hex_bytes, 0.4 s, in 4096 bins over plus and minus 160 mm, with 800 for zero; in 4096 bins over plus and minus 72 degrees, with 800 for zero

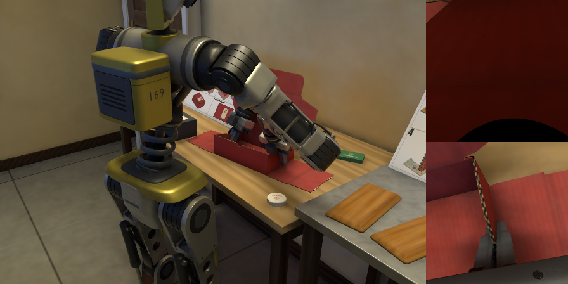R 236 636 1218, 31 90 32, 72 0 -69, 2. L 55 641 1353, -42 88 -21, 44 0 -90, 2. Base. Camera 1461, -1 42 91, 100 1 0

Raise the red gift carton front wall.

800800800800800800FF774B8016D27F98857FEC91800800800
